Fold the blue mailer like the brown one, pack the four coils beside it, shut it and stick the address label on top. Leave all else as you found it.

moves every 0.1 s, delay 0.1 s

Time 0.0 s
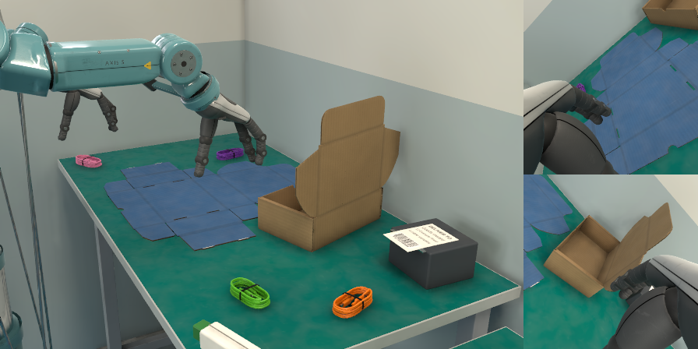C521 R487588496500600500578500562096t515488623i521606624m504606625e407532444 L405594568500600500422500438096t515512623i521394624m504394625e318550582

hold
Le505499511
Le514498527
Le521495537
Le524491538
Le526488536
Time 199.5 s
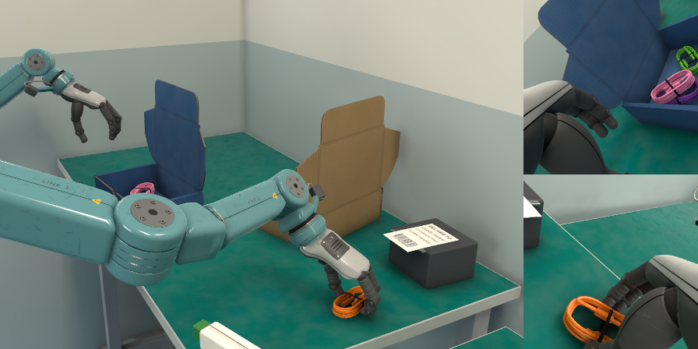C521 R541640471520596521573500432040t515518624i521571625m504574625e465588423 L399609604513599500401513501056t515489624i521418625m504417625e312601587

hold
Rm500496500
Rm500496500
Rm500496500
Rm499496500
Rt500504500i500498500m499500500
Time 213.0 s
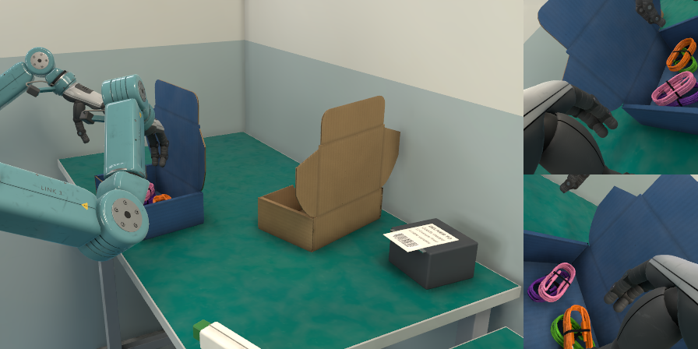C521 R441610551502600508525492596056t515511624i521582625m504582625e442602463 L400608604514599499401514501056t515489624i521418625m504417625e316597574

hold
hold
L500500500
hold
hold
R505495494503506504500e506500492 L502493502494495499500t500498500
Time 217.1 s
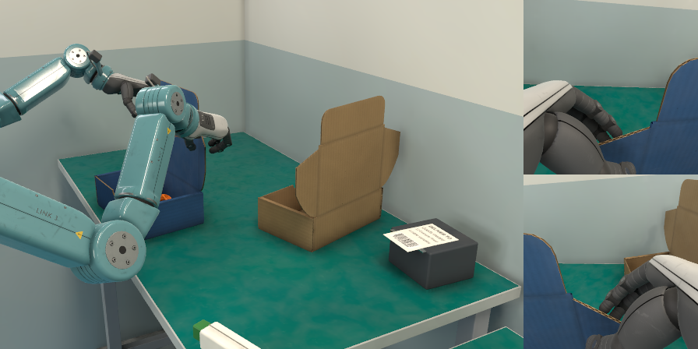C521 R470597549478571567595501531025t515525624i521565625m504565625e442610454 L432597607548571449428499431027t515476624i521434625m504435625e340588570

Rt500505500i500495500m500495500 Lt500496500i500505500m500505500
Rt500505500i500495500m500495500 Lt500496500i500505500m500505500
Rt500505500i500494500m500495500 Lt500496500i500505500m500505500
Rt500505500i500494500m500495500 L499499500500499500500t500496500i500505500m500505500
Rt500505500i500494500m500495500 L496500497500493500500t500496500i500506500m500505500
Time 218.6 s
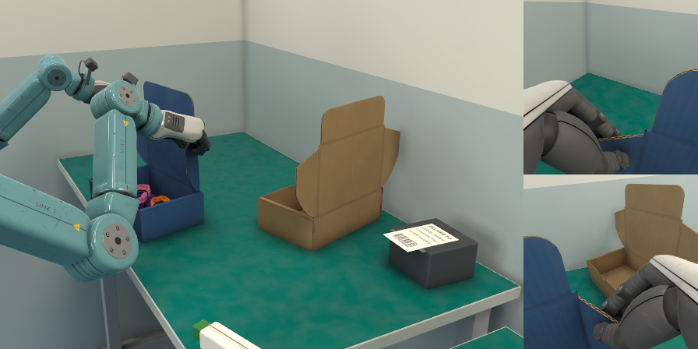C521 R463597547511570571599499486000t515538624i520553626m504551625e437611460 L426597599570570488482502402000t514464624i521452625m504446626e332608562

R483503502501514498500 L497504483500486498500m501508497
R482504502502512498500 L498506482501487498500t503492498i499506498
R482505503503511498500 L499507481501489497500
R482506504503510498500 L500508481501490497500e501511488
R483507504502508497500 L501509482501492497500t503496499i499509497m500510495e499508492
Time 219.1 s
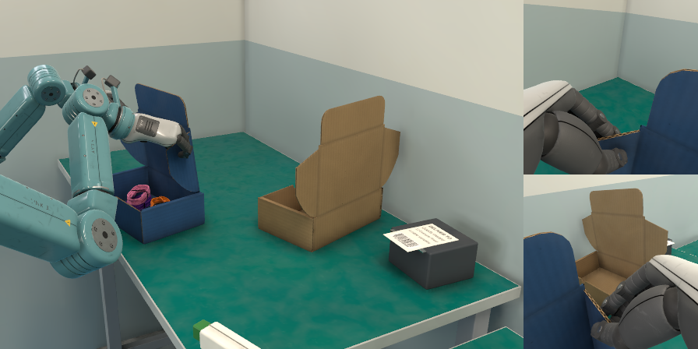C521 R458598547530566569593497464000t517539624i521557627m504551625e430612466 L423598594575566506504504400000t514461623i521449626m504446627e333614556

R483509504502503497500t497506498m500499499 L502510483501496497500e496508493
R483511502502499497500 L501512484501499497500e492510492
R483514500502498497500 L498515485502501496500t502494498m501505497
R482517498502497496500 L496519486503502496500m501502499
R481523496503497495500 L493525486504502495500t500491497
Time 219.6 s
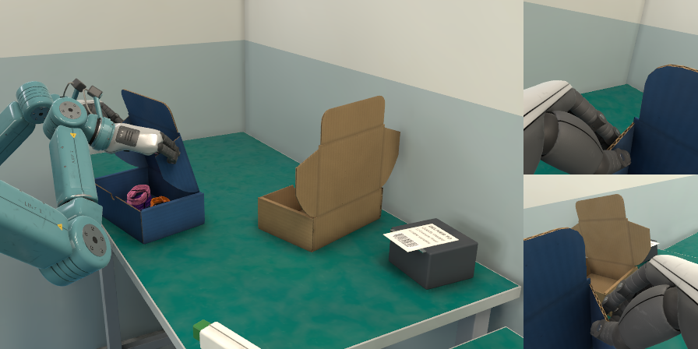C521 R450601545541558570589491456003t518539624i522562628m504552625e425616464 L419601587580558516513509401000t516464624i521448626m504451624e326621551

R481528495504497494500t498508497m500497499e496518479 L492530486504502494500
R483531494504497493500 L491535488504502494500
R485532492504497493500 L490535488504502494500
R487531492504498493500 L491534490504502495500
R491528493504499493500 L492533492504502495500e472510484
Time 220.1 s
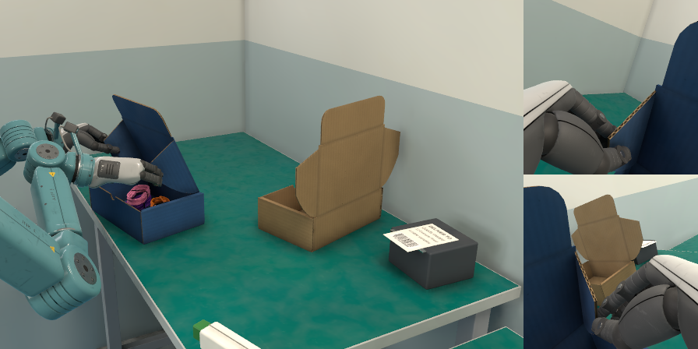C521 R443613541545547576589484457000t517543622i521553626m504550624e423624455 L414611583587546520514516402000t519461623i521446627m505449625e313629544

R496522495504499495500t499502500i499494498m500501500 L495530495504501496500e478507487
R499517497503499496500t500503499i499493497m501500500 L497526496503501498500e485505488
R500509498t500505498m500499500 L499515498501501499500
Ri500492497 Li500506497m500501499
hold
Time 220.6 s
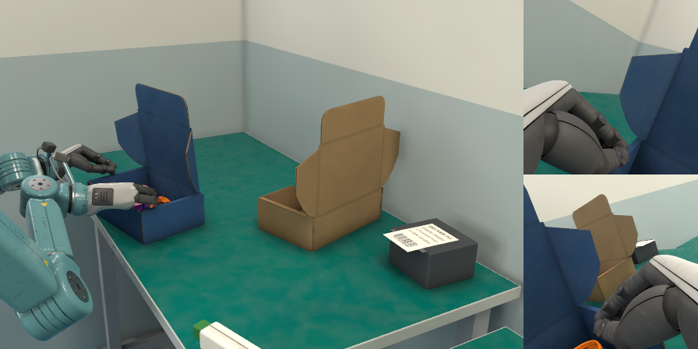C521 R442621539548539578588480456000t516542622i521552625m504549624e422628448 L411621581590539521514520403000t516461623i521452625m505451624e304632538

Rt500502499i500495498m500501500 L500503501500500501500m500502499
Rt499499501i500497499m500502501 Lt500493498
Rt499498501i500498500 Li499504498
Ri500498499
Rt500501500i499497499 Lt500497499i500499500m499500500
Rt500499500i499501499m500503500 Lt499500500i501497501m499496501
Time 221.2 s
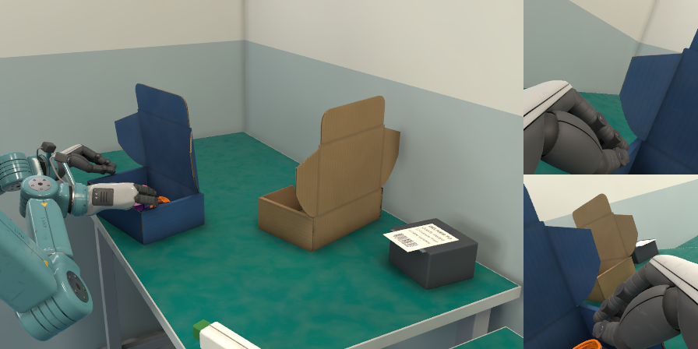C521 R442622539548540578588480457000t516539624i522551625m504551625e422628448 L411621581590539521514521403000t516462623i521453624m505452624e304632538

R500500499t500495500i500507500m500508500 L499503502t499504500i501491501m500490501
R499498497t500492500i500511500m500510500 L496501502t499507501i501485501m500487502
R496495493t500493501m500509501 L492497500499500501500i500488500m500489501
R492489486499500501500 L484490497499500501500i500491500
R487484479m500502500e502501494 L476484496499500502500
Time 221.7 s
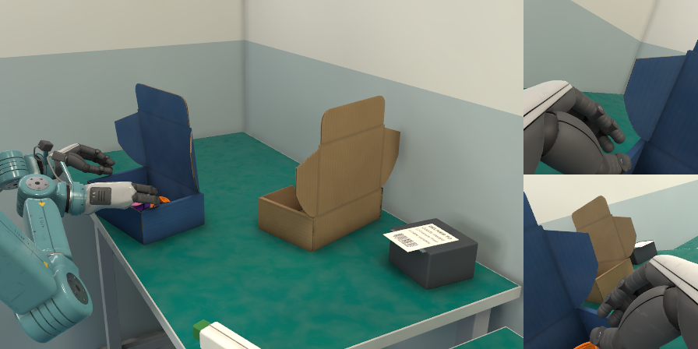C521 R440619536548540578588480457015t515532624i521561625m504562625e422628446 L408619581589540521513520403015t514469624i521438626m504438625e301632538

R484480474499501501500e501502493 L470480494t501500500i500499500
R484480473499501501500e495505492 L469480493499500502500
R490487482e493505494 L480487496
L493495498
R500501500
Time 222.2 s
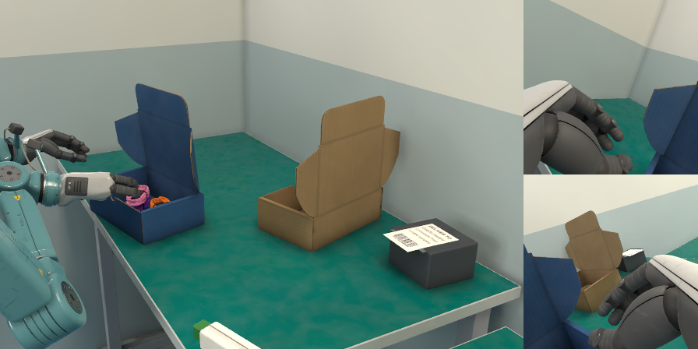C521 R434612525547542577588481457016t515531625i521562625m504562625e420630443 L396612578588542520513519403016t515469624i521437626m504438625e292629540

R500501500
R502498499499499501500t500498500i500503500m500502500 L501498502500501500500t500503500i500497500m500497500
R511490499497494503500t500492500i500508500m500508500 L502488509499505504500t500509500i500492500m500491500
R522481499494488504500t500487500i500513500m500513500e513497489 L504476516497510508500t500514500i500487500m500486500
R527476498493485505500t500484500i500516500m500516500 L505470518496512510500t500516500i500485500m500485500
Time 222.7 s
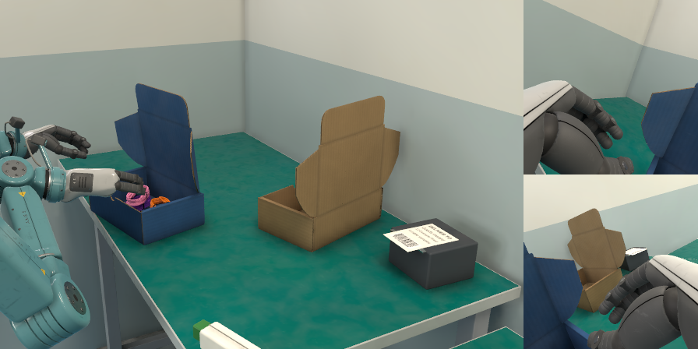C521 R438608525539547579592482465030t515524625i521569625m504570625e424629441 L397607581587548513505517402032t515476624i521430626m504430625e293625549

R527475498493484505500 L504469518496512511500t500511500
R527474498493484504500 L504469518496512511500e507462542
R527474498493484504500 L505470519496513510500m500498500
R526475498493485505500 L507470520496513510500
R526475499492485505500e533473496 L511471520496512510500
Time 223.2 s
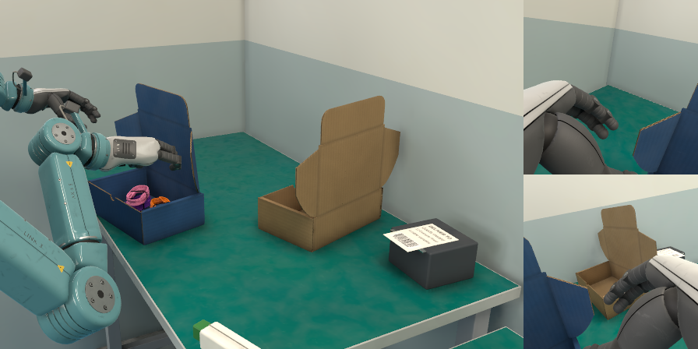C521 R451596524514559580599487492053t515513625i521581625m504581625e435623438 L399593590578562493482510402053t515487624i522420626m504419625e296610566

R528476501492485505500e534470496 L520477520496510508500
R529477504493485505500 L528485519497507505500
R529482514495487505500 L520493512
R528487523496491503500 L507498504500501501500
R517493518498495501500 L500500501
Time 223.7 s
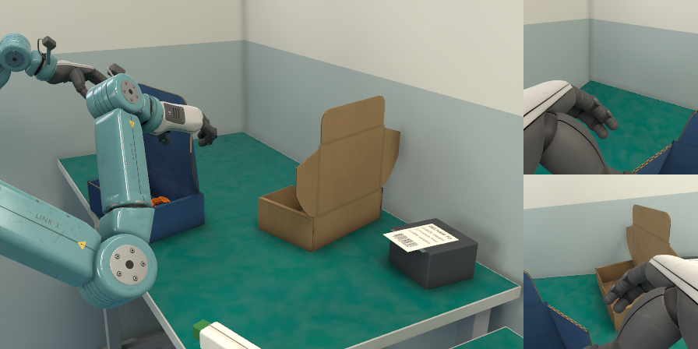C521 R466585529488569572598496519053t515513625i521581625m504581625e451607440 L408584598569570479469503405053t515487624i522420626m504419625e309597575

L500500500
hold
hold
hold
R500501501
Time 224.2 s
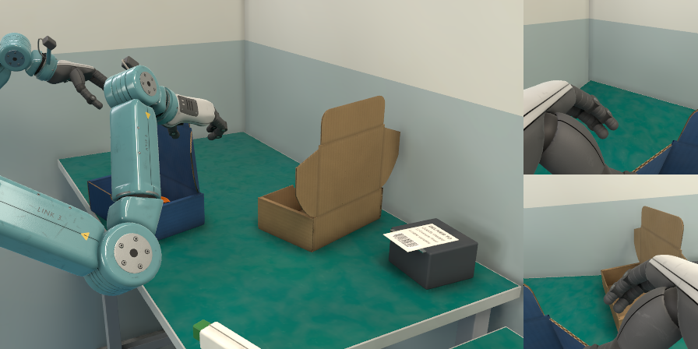C521 R468584531487569571598496521053t515513625i521581625m504581625e451606441 L408584598569570480469503405053t515487624i522420626m504419625e309597575

R499503502500501500500t500507500i500495500m500495500 L503503499t500494500i500505500m500505500
R497508505500502500500 L508508498500501500500
R495513509t500507500i500495500m500495500 L512513497i500505500m500505500
R496515514t500505500i500495500m500495500 L514515496t500496500i500505500m500505500
R497516516t500504500i500495500m500496500 L516516495t500496500i500506500m500505500
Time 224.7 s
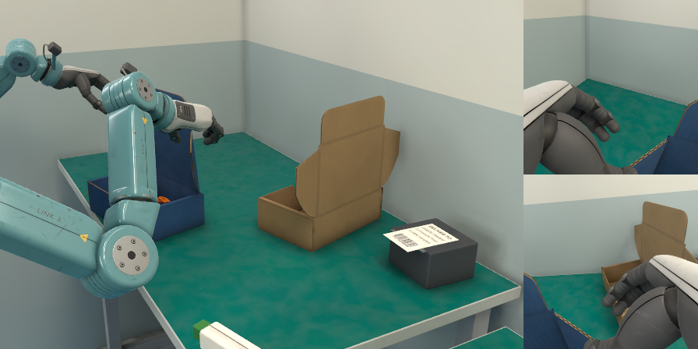C521 R466588534489569571598496519041t515520625i521576625m504576625e450607442 L412588597569570479468503405043t515482624i521425626m504424625e311598574

R498516516t500504500i500495500m500496500 L516517494i500506500m500505500
R498515515t500505499i500496500m500496500 L515515495t500496500i500506500m500505500
R498513513t500505499i500496500m500496500 L513513496t500496500i500506500m500505500
R498510511t500504500i500496500m500496500 L510510497t500496500i500506500m500505500
R499508508i500496500m500496500 L507507498t500496500i500506500m500505500
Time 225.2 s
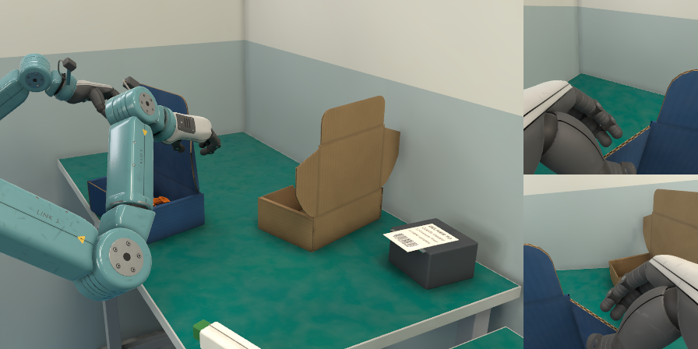C521 R465596542489569571598496519026t516527624i521568625m504569625e446610446 L420596594569570479468503405027t515476624i521435626m504433625e317603571

R499505505t499503500i500495500m500496500 L504504499t500496500i500506500m500505500
Rt499504500i500495500m500496500 L502502499t500495500i500506500m500505500
Rt500504500i500495500m500496500 Lt500495500i500506500m500505500
Rt500504500i500495500m500496500 Lt500495500i500506500m500505500
Rt500504500i500495500m500496500 Lt500495500i500506500m500505500
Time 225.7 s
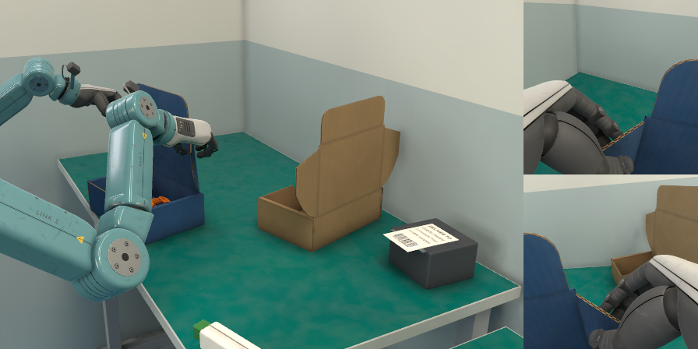C521 R465597544489569571598496519014t515532624i521561625m504562625e445611447 L421597594569570479468503405012t516469624i522444626m504441625e318603571

Rt500504500i500495500m500496500 Lt500495500i500506500m500505500
Rt500504500i500495500m500495500 Lt499495500m500505500
Rt500504500i500495500m500495500 Lt499495500i499502499m500505500
R500500499500501500500t500504500i500495500m500495500 Lm500504500
R499500499500502500500t500504500i500495500m500495500 L499500499500499499500t501495498i499506498m500501499
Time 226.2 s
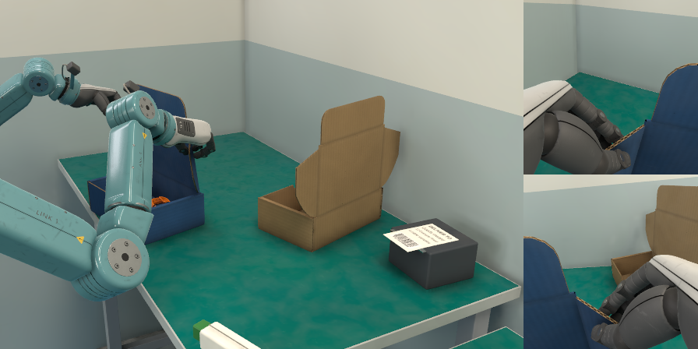C521 R465597544489569571598496519003t515537624i521554626m504556625e445611447 L421597594569569479468503405002t515464625i521448626m504448626e317603571

R496501499500505500500t500499500i500499499m500495500e499500502 L499501497500495499500t501491497i499510497m500501498
R493502499500511500500t500505498i500495498m500500499 L498502494500489499500t502488495i499512495m500502497
R490502500501515500500t501510496i499492496m500500498 L498502491500485499500i499511496m500503498
R488502501501516500500t502516494i499493496m500499498 L499502489500484499500t502487496i499511496m500504499
R487502501502516500500i499493497 L500502487500484499500t502488496
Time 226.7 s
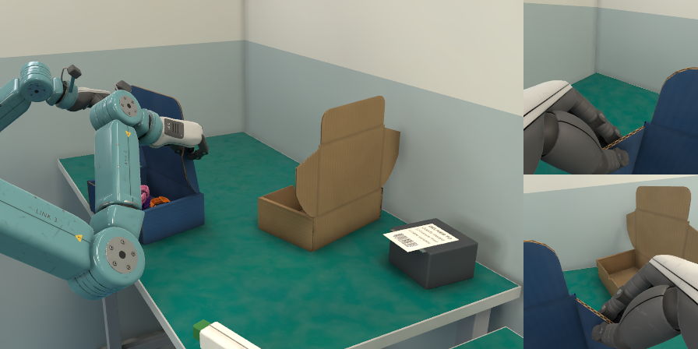C521 R462598543504568573600496498000t515538624i521551626m504553624e441613451 L420598591573568493488504401000t515462624i521449626m504448624e320607567

R486503501502515499500i500493496 L500503485501485498500
R485503502502513499500t502514495 L500504484501486498500e513507490
R485504503502512499500t501513496i499490496 L501504484500488498500
R485504505502511499500 L503505484500490498500
R485504506502510499500 L505505483501491498500m501501499
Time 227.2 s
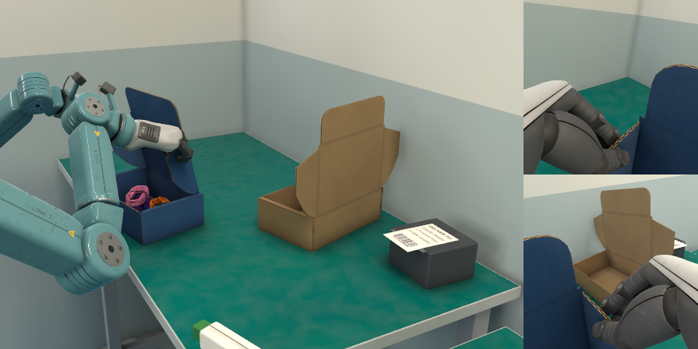C521 R456599543524565572596495473000t516540624i521556627m504552624e433615459 L419599586575565513513505401000t516463624i520448626m504450624e326611562

R486504507502506499500t500510496i499487495 L506505484501494498500
R488505506501502499500 L506506485501498498500
R491505505501499499500 L505506488t498488496
R493504505t497509497 L506505491
hold
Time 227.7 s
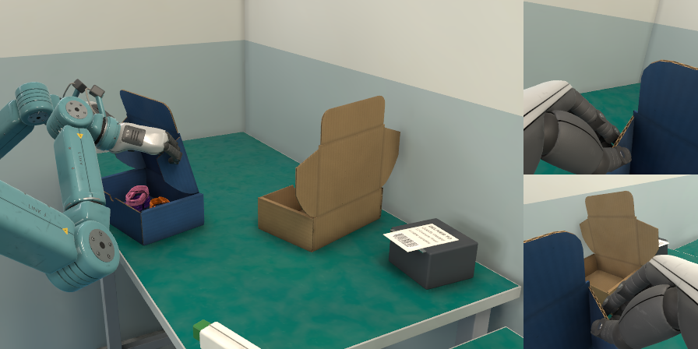C521 R453600543532562572593493465001t518541624i520560628m504553624e430616461 L419600583575562522522507403000t518462624i520444627m505449624e329613559

Lt499488496i500517494m500502499
Rt496508497i500482494
R497503506 L508504493499502500500
R498503507500498501500 L510503492499500500500
R496504506500498500500t494508497e501499501 L510504491499500499500
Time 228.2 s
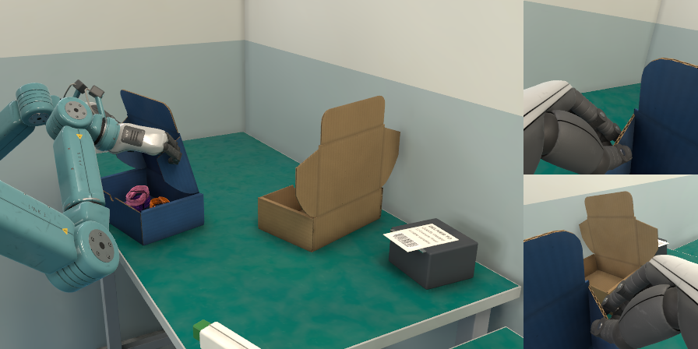C521 R453600544532562572593494464001t519541624i522560628m504552624e430615462 L419600583575562523525507403000t520460624i523442628m505449624e330613558

R494506505501497499500 L507506490500502499500
R492509502501497499500 L504508488501503498500
R490511501502497498500 L502510487502504498500
R488514499503496497500 L499513486503504497500
R486517497503496496500t498511496i498483494 L497517485503504496500
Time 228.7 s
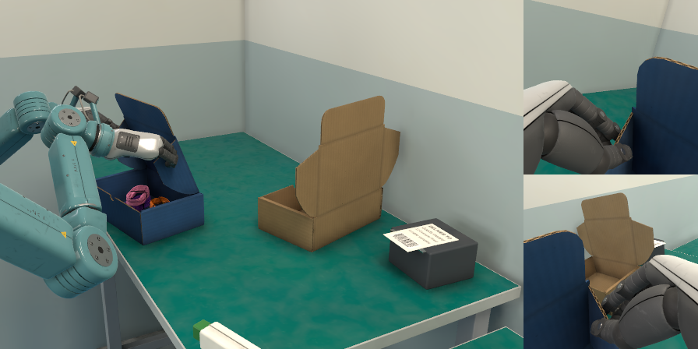C521 R451602542535558573592491463001t518540624i522560628m504552624e430617460 L418602581576559527527509404000t520460624i523441628m505449624e329615557

R488516498502496497500 L499516486502504497500
L503511490
Le497499502
hold
R497505505
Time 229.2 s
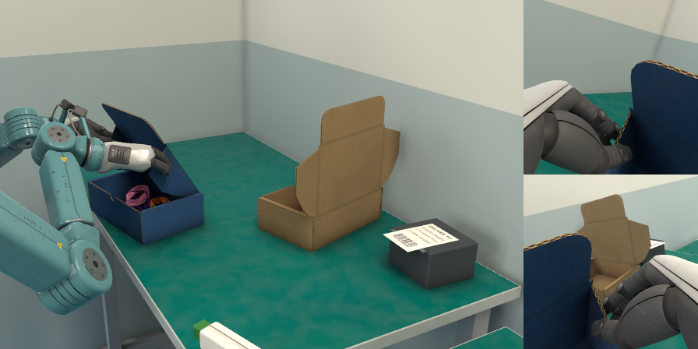C521 R448605540537554576592489463001t518540624i521561628m504552624e428621455 L415605578579554529528511405000t520460624i523441628m505450624e323619555

hold
R496509503500497500500 L505509493500505500500
R493515500501496498500 L501516491502506498500
R490522496502496496500 L497522489504506497500
R490525495504496495500e499510478 L496525489504506497500
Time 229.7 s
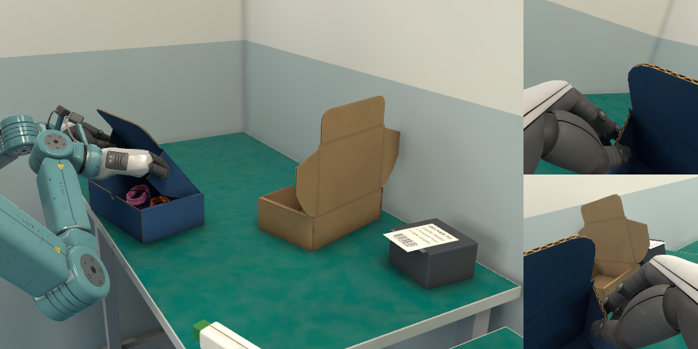C521 R446609538538550578592486464001t518540624i521561628m504552624e427623450 L413609577582550529526514404000t519461624i523441628m505450624e317621554

R492525495504497495500e500509478 L496526491504505496500
R494524495504497496500e499508481 L496526493504504496500
R495523497503498496500e498507483 L497525494504503497500
R497521498503498496500 L499522496503503497500
R498515500 L500517496502503498500
